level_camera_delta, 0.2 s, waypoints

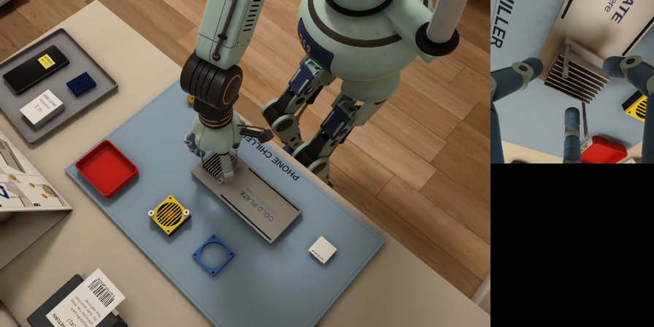R -55 812 435, 0 100 0, -69 0 -72, 66, tips 0 -40 147, 36 21 147, -36 21 147. Base. Camera 888, -1 89 46, 100 1 0

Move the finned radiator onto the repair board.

R500512500500500500492t500502500i496498499m504498499 B500500500
